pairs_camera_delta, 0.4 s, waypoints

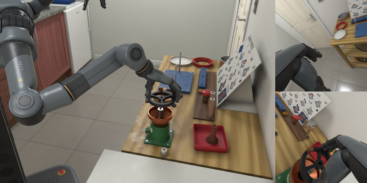R 87 21 975, 6 85 52, 98 -14 13, 91, tips 16 -4 123, 29 103 124, 6 103 125, -17 98 121. L -249 -488 1503, 0 87 50, -88 24 -40, 96, tips 17 13 122, 29 -106 123, 6 -107 125, -18 -107 121. Camera 705, -1 -87 -50

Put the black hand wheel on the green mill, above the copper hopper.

R: position x=+0 y=+2 z=+1 rotation rx=+0.0 ry=+0.0 rz=-0.1 grip=-15 thumb thumb_x=+3 thumb_y=+27 thumb_z=+2 index index_x=-1 index_y=-14 index_z=+3 middle middle_x=+0 middle_y=-14 middle_z=+1 ring ring_x=+0 ring_y=+0 ring_z=+0 | L: position x=+0 y=+0 z=+0 rotation rx=+0.0 ry=-0.2 rz=-0.1
